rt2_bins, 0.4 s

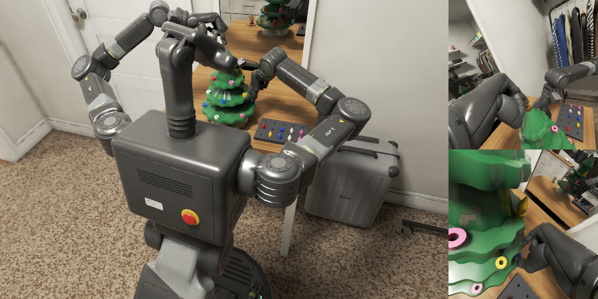R 560 18 900, -14 17 -98, 89 45 -5, 15, tips 15 26 124, 15 67 125, 6 43 74, -10 40 66, -22 39 59. L 510 104 1132, 9 -57 -81, -69 56 -47, 0, tips 21 -44 80, 17 -46 124, 6 -44 74, -10 -40 66, -22 -39 60. Base. Camera -377 -325 1596, 63 33 -70, 40 -91 -7

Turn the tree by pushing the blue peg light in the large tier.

0 142 141 128 128 129 178 225 128 129 128 128 128 128 128 128 128 128 128 128 128 128 128 128 128 128 128 128 128 255 128 128 128 128 128 128 128 128 128 128 128 128 128 128 128 128 128 128
